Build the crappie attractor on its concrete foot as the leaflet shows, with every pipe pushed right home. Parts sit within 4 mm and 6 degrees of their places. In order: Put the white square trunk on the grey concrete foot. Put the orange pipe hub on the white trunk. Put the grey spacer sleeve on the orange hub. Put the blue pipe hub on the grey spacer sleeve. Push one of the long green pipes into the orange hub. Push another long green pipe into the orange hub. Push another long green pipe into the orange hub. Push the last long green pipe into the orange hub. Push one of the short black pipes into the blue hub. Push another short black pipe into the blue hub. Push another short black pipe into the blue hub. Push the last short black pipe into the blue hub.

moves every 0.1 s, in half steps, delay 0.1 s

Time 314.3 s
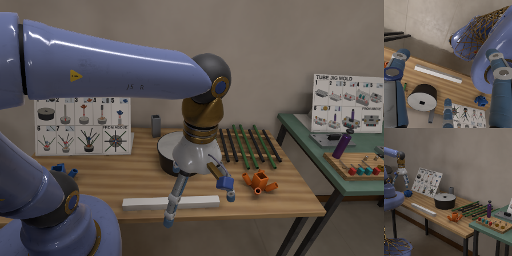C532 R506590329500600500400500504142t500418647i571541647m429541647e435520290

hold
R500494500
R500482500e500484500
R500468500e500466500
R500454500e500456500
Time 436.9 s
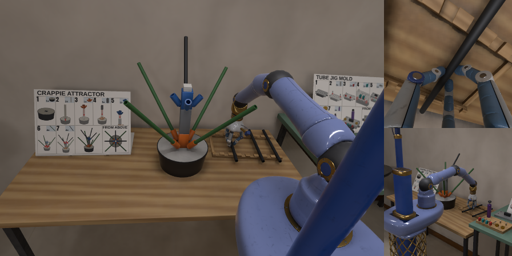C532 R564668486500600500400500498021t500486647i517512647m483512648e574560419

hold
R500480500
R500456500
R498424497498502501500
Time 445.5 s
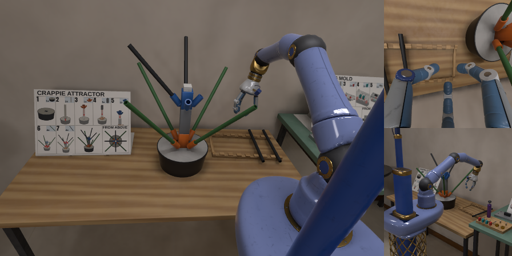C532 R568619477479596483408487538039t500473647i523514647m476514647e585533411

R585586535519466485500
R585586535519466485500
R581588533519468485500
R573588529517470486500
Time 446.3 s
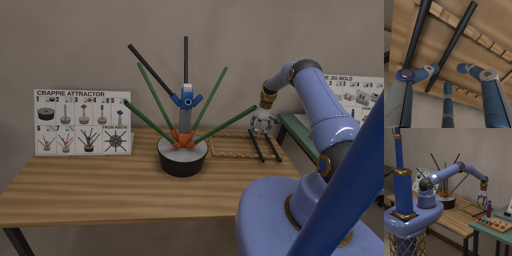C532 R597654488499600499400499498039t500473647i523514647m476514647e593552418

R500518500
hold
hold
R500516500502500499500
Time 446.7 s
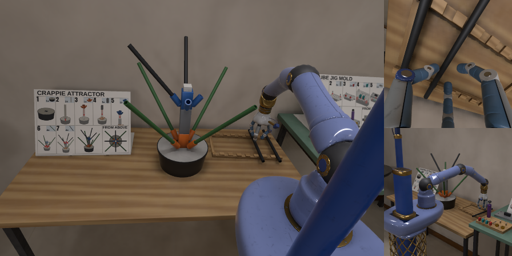C532 R597657489499600499400499498039t500473647i523514647m476514647e592553419

R497532500
R497544500
R498544501501498502500
R503534500
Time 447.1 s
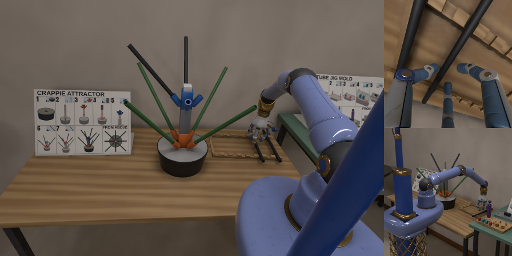C532 R597664489500600500400500498039t500473647i523514647m476514647e592559420

R504522499
hold
R500502500
hold
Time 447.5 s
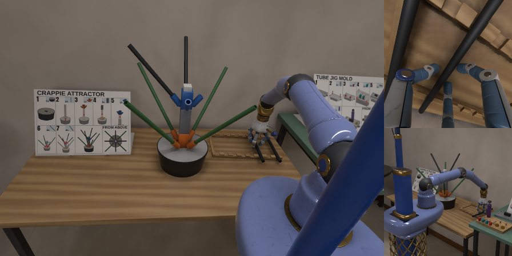C532 R597668489499600500400499497039t500473647i523514647m476514647e593561420

hold
Rt500511501i493496500m507496500
hold
Rt500512500i494496500
hold
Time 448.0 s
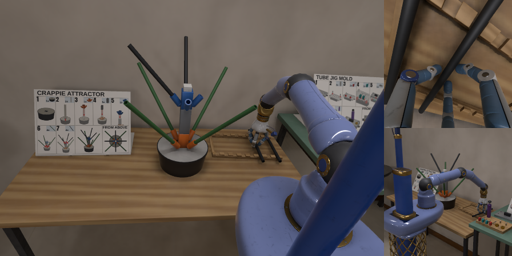C532 R597668489499600500400499497027t500480648i519512647m480511647e593561420

Rt500509498i497497500m504497499
Rt500511496i496496499m506495498
Rt500513494i495494498m507493497
Rt500514492i494492496m508491496
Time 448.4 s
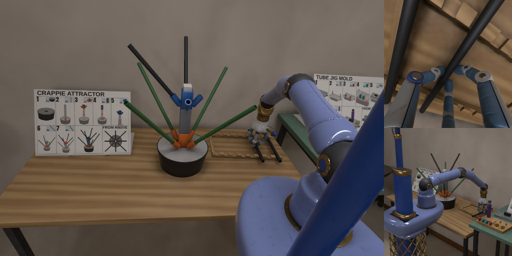C532 R597668489499600500400499497022t500485648i517512648m483512648e593561420

Rt500515491i494490495m509489495
Rt500515490i495489495m509487494
hold
hold
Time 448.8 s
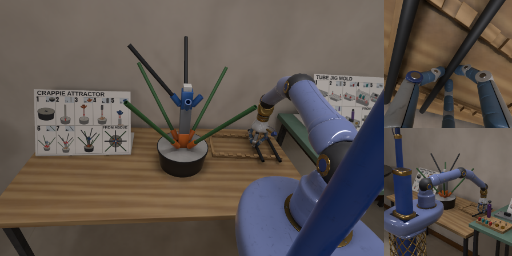C532 R597668489499600500400499497021t500485646i517511647m483511647e593561420

R500480500
R499458498
R492430493499494496500
R485410487495484491500
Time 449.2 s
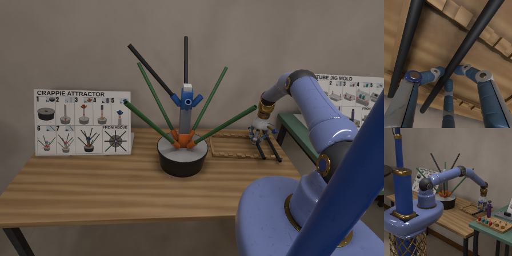C532 R597660488500600500400500496021t500485646i517511647m484511647e592554419

R470396475492470483500e450418475
R456394463489458476500
R447398455486452473500
R447402455486452473500
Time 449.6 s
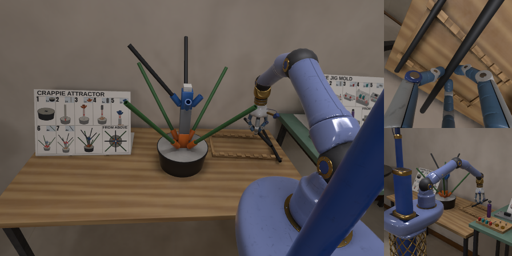C532 R590641483513599497404512473021t500485646i517511647m484511647e584541415

R447402455486452473500
R444400455485450471500
R441398454487448470500
R441398457487450470500
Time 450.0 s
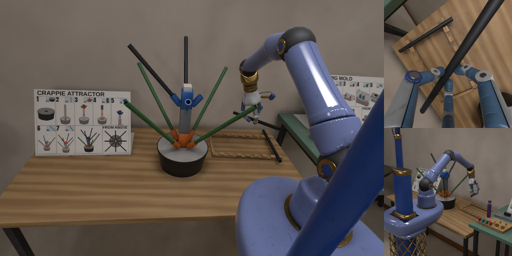C532 R580621473533594497423525441021t500485646i517511647m484511647e572526405

R442396459487452470500
R441396460487452470500
R439394461487450470500
R440394463488452469500
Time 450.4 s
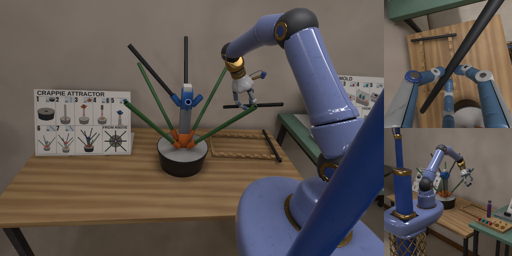C532 R568599465551586505455532417021t500485646i517511647m484511647e563515393

R439394464488452469500
R437396465489452466500
R434396468491454466500
R434396468491454466500
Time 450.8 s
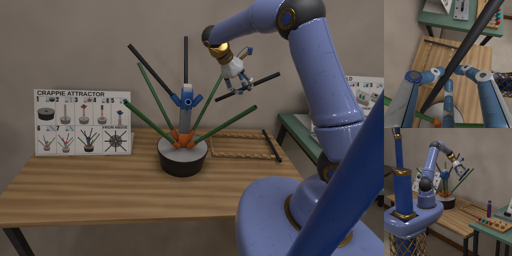C532 R556577458565574520494531405021t500485646i517511647m484511647e558508381

R437402471491456469500
R442416474493462472500
R448442479496470478500
R456466486496478482500
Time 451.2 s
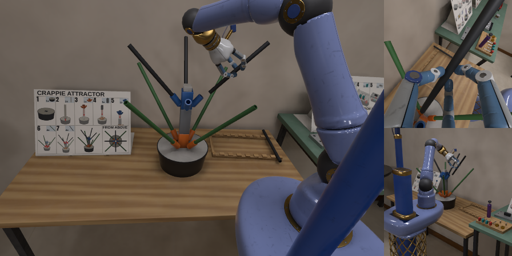C532 R542557452570561538530524408021t500485646i517511647m484511647e554504371

R467494493
R478512497499496496500
R489514499
hold
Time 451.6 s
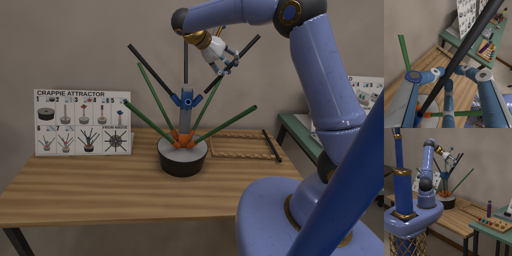C532 R537557451570558541536521409021t500485646i517511647m484511647e552505371

hold
hold
R496502501
R491506502
R488510501
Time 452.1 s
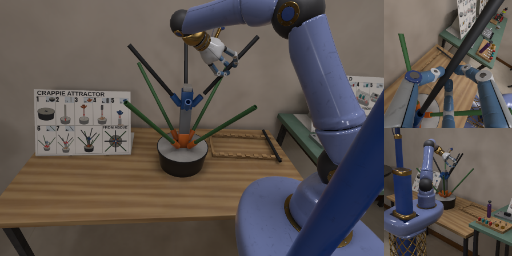C532 R536558451570558541536521409021t500485646i517511647m484511647e551505371

R490512500
R490512497
R489514499
R486518498501500502500
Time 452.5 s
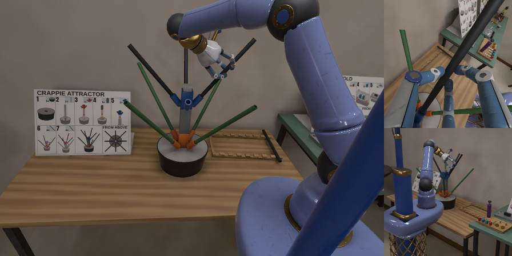C532 R534561451570558541536521409021t500485646i517511647m484511647e549507372

R483524498500500503500
R480530498500500503500
R479532499500500503500
R480526498
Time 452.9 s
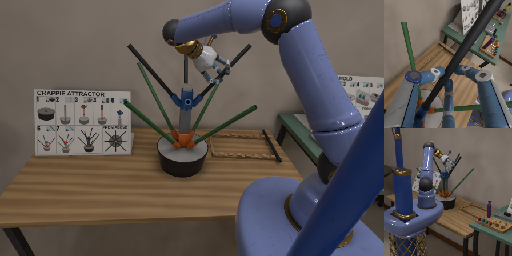C532 R530566451570559541536522409021t500485646i517511647m484511647e547509373

R486520495
R493512498501500502500
R497508500
R500504500
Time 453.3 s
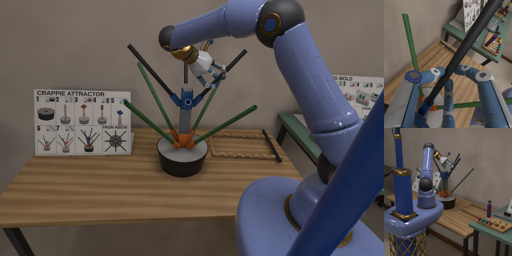C532 R528570450569559542535523409021t500485646i518511647m484511647e545511374

hold
hold
R503502500t500501501i499499500m500499500
R504504502t500501500
Rt500500499i501500500m499500500
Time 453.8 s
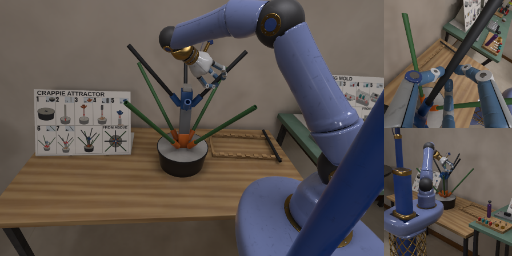C532 R528570450569559542535523409022t500484647i518511647m484511647e545511374

Rt500500499m499500500
Rt500499499i502501500m498501500
Rt500498500i502501500m497501500
Rt500494500i505503500m494502500
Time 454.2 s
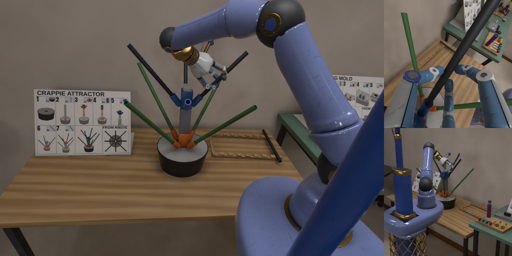C532 R528571450569559542535523409026t500482646i519512647m483513647e545511374

R502500499t500491500i506503500m494502500
Rt500493500i503501500m496501500
hold
R497496500i499499499
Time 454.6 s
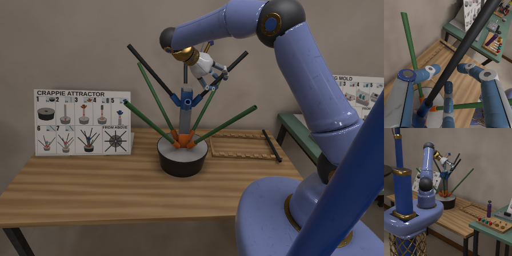C532 R528571450569559542535523409038t500474646i524514647m477514647e545511374

R487488493
R474478483
R468466469500504503500
R472462458502508506500
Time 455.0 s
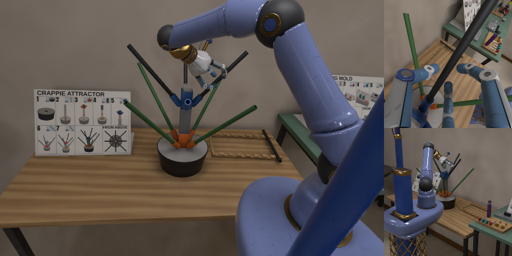C532 R525567448569560541535523409038t500473646i523514646m477514647e544511373

R501468449504514515500
R536482442507522522500
R574498442508532529500
R597512449510538535500
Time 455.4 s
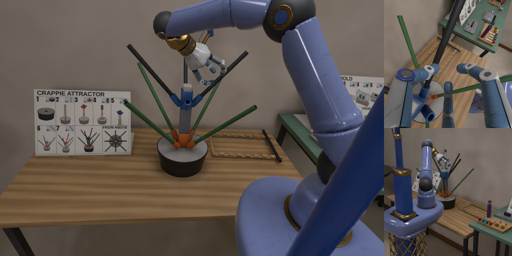C532 R527562437566566536521530407038t500473646i523513646m477514647e552502365

R613528465510540538500
R617540485508540537500
R615550504507538535500
R613556518509538534500
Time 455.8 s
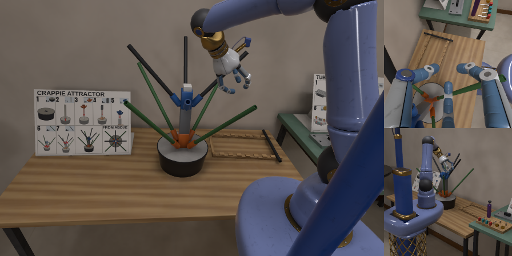C532 R550570431555580524486538408038t500473646i523513646m477514647e569493358

R605560530509536531500
R600566541509534531500
R595570547509534531500
R589572552509534528500e505510539
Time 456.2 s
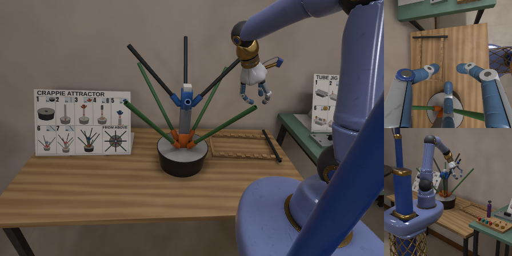C532 R571583438541590517455536419038t500473646i523513646m477514647e576493360

R584576559510534525500
R576578565508534524500
R574582569506534521500
R567582572505534519500
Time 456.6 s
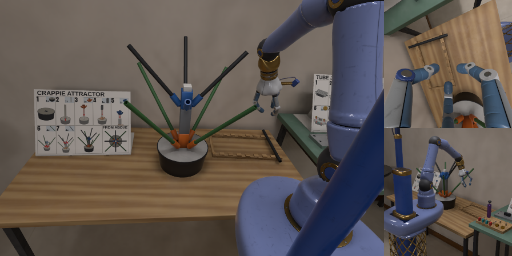C532 R586597448529595514432531433038t500473646i523513646m477514647e576496370

R561586574502534519500
R558588574502536519500
R556588575501536517500
R555588577501536517500
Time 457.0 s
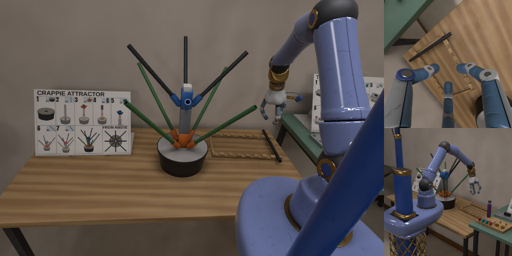C532 R600617465518598508412519457038t500473646i523513646m477514647e582513396

R553590575500534516500
R553592575498534517500
R552594573498534517500
R550594567500532516500
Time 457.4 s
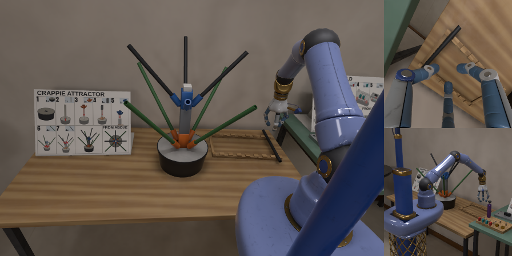C532 R610633479509600502403509477038t500473646i523513646m477514647e590529409

R539588553500526513500
R525578539500518510500
R512560521
R503542508501502502500
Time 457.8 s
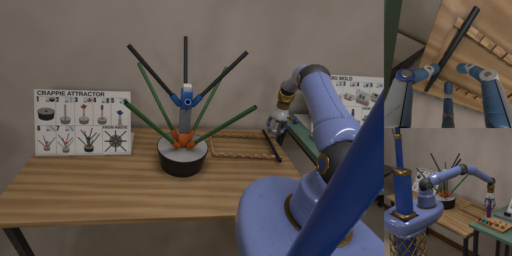C532 R619651490500600499400500497038t500473646i523513646m477514647e601555418

R498520501
hold
hold
hold
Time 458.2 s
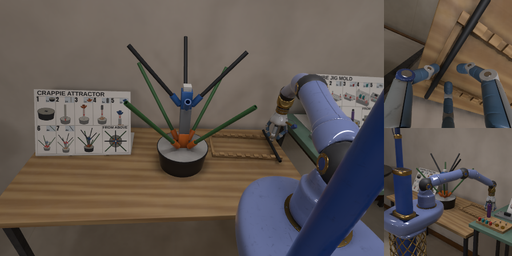C532 R619657491499600500400499498038t500473646i523513646m477514647e602560419

hold
R498502501
R497516502
R495532504
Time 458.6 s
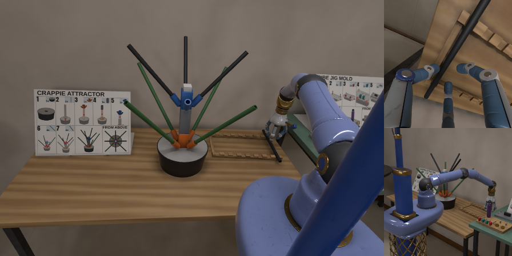C532 R619658491499600500400499498038t500473646i523513646m477514647e602562419

R495546504
R498546504
R501536502
R504524499
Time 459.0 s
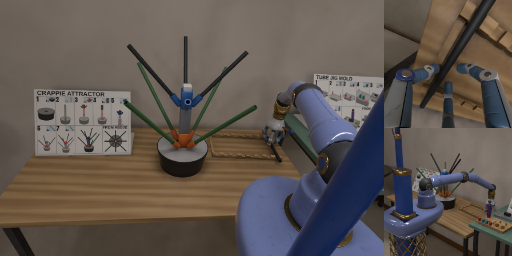C532 R618667492499600499400499498038t500473646i523513646m477514647e602570420

R504512499
hold
hold
hold
hold
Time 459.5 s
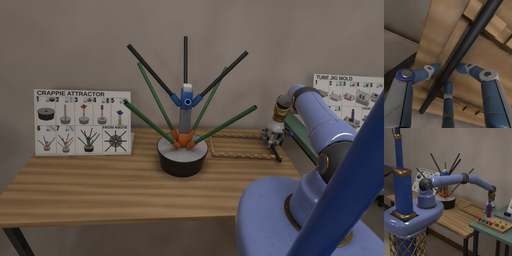C532 R619669492499600500400499498038t500473646i523513646m477514647e603572420

Rt500510500i493496500m507495499
Rt500511501
Rt500511500
Rt500507500
Rt500510498i498498500m503498500
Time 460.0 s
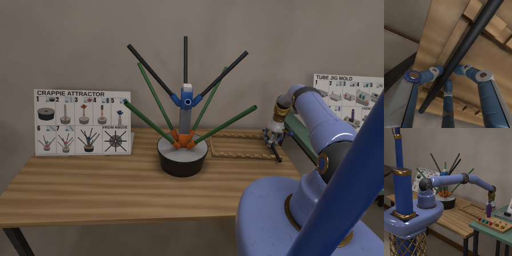C532 R619668492499600500400499498023t500483648i518511647m482511647e603571420

Rt500512497i497496500m504496500
Rt500514495i496494499m505494499
Rt500515493i495492498m506491498
Rt500515491i495490496m506489496
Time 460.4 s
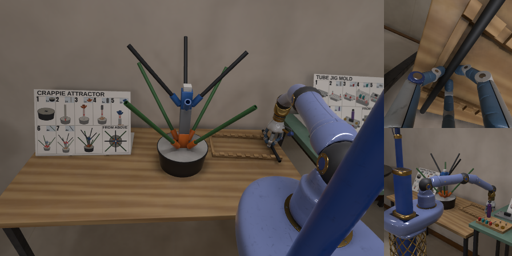C532 R619668492499600500400499498022t500486648i517512648m483512648e603571420

Ri494488495m505487495
hold
hold
R500480500
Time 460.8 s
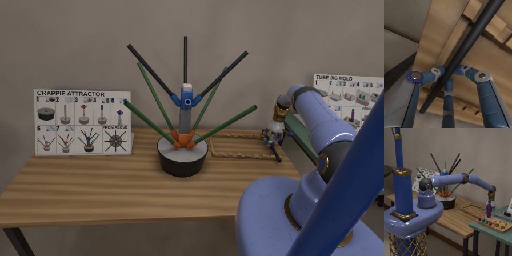C532 R619669492499600500400499498021t500485647i517511647m483511648e602571420

R497458500
R487430490497502502500
R473412478492506509500e482424494
R453402466485510514500e483420488
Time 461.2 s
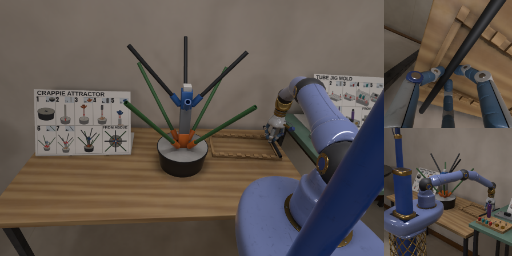C532 R616656490497600498400497500021t500485647i517511647m483511648e600559419

R436404454481512518500e482424486
R428408444475514520500e485432481
R426408441473516524500
R423408441473516524500
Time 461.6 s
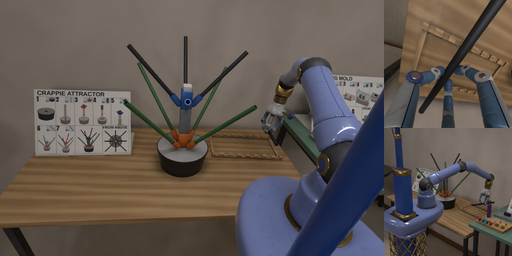C532 R601636479483597484402484511021t500485647i517511647m483511648e597543415

R425410439474516525500
R422410439474514525500
R425410439475514527500
R425412439475514527500
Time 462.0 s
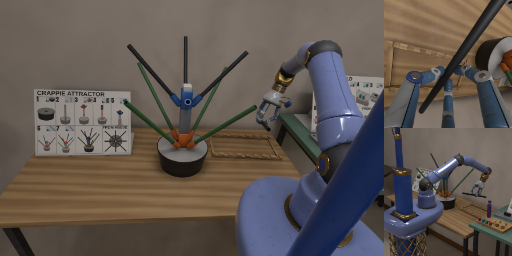C532 R585617466464589472408471525021t500485647i517511647m483511647e596530409

R425412437477516528500
R422412436477516528500
R422412436478516530500
R422414436479514529500
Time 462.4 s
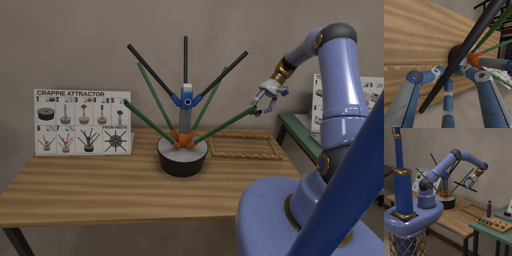C532 R569599453445575465418459540021t500485647i517511647m483511647e596518401

R421418435481514528500
R420420433482514529500e488450449
R417422433483514531500
R417424433485516529500
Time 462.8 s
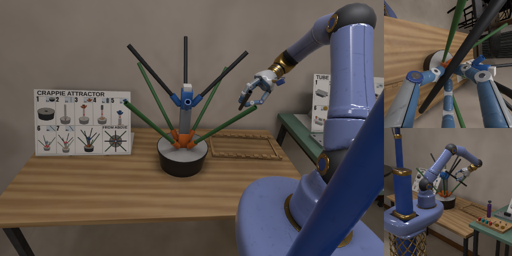C532 R551582439428559463432450553021t500485647i517511647m483511647e593507389

R416426431485516529500
R413430431485514529500
R409434432488514530500
R404438433488514530500
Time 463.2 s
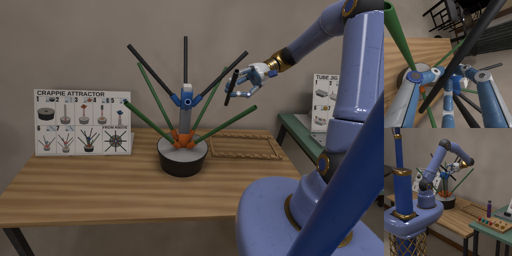C532 R533567424414540467449443565021t500485647i517511647m483510647e591498376

R403444434489514531500
R404452443489514531500
R411462451489512529500
R427476465490510523500
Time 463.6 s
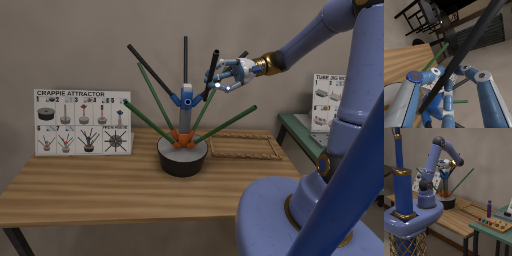C532 R513556412405519473468440573021t500485647i517511647m483510647e587494366

R445492482494508518500
R468508502
R487518513
R499514511
